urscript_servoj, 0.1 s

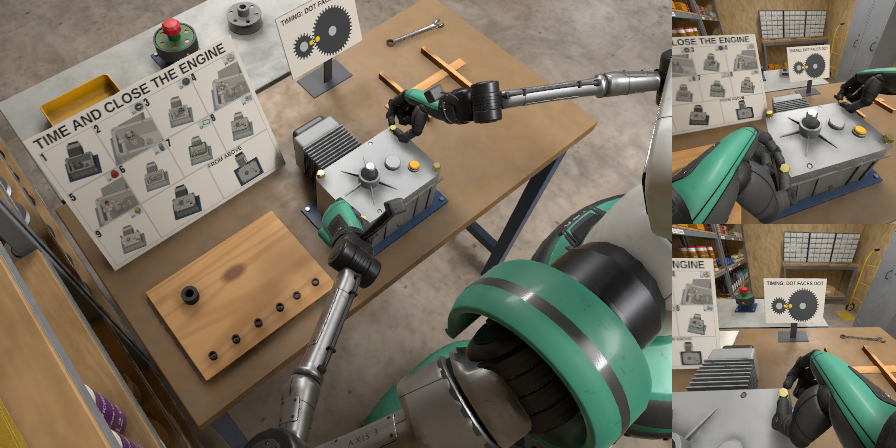R joints 46 49 -73 105 20 -46 105, 517 -95 1001, 19 54 -82, 94 -34 -1, 3, tips 17 34 106, 18 62 108, 7 44 74, -10 40 65, -21 39 60. L joints 27 63 -63 124 22 -37 89, 390 88 1000, 2 -57 -82, -100 -3 0, 3, tips 17 -35 106, 18 -62 108, 6 -43 73, -10 -40 66, -21 -39 60. Torso joints 436. Base. Camera 5 471 1926, 39 -32 -87, -63 -78 0
servoj([0.8033, 0.8527, -1.2662, 1.8378, 0.3420, -0.8078, 1.8332]) # right
rq_move(246) # right
set_thumb([0.017, 0.034, 0.106]) # right
set_index([0.018, 0.062, 0.108]) # right
set_middle([0.007, 0.044, 0.074]) # right
set_ring([-0.010, 0.040, 0.065]) # right
set_little([-0.021, 0.039, 0.060]) # right
servoj([0.4746, 1.0931, -1.0928, 2.1723, 0.3771, -0.6477, 1.5540]) # left
rq_move(248) # left
set_thumb([0.017, -0.035, 0.106]) # left
set_index([0.018, -0.062, 0.108]) # left
set_middle([0.006, -0.043, 0.073]) # left
set_ring([-0.010, -0.040, 0.066]) # left
set_little([-0.021, -0.039, 0.060]) # left
set_torso([0.436])
set_base([0.000, 0.000, 0.0000])

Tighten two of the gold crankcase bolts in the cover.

servoj([0.8025, 0.8528, -1.2661, 1.8387, 0.3406, -0.8081, 1.8340]) # right
rq_move(251) # right
set_thumb([0.018, 0.034, 0.105]) # right
set_index([0.018, 0.058, 0.108]) # right
set_middle([0.007, 0.044, 0.075]) # right
set_ring([-0.010, 0.040, 0.066]) # right
set_thumb([0.017, -0.034, 0.105]) # left
set_index([0.018, -0.058, 0.107]) # left
set_middle([0.006, -0.043, 0.074]) # left
